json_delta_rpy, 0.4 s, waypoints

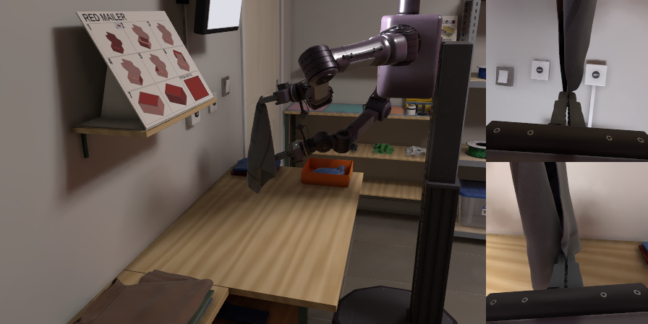R 519 55 958, 92 22 -33, 23 -97 0, 2. L 549 84 1197, 95 -16 -26, 17 99 0, 3. Base. Camera 88 1701 1512, 30 -90 -32, -95 -31 -2

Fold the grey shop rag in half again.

{"right": {"position": {"x": -0.9, "y": -7.2, "z": 6.6}, "rotation": {"roll": -3.3, "pitch": 0.5, "yaw": 1.9}, "grip": 0.00}, "left": {"position": {"x": -0.9, "y": 10.2, "z": 2.5}, "rotation": {"roll": 0.6, "pitch": -0.5, "yaw": -3.2}, "grip": 0.00}, "base": {"forward": -0.1, "left": -0.1, "turn_left": 0.0}}
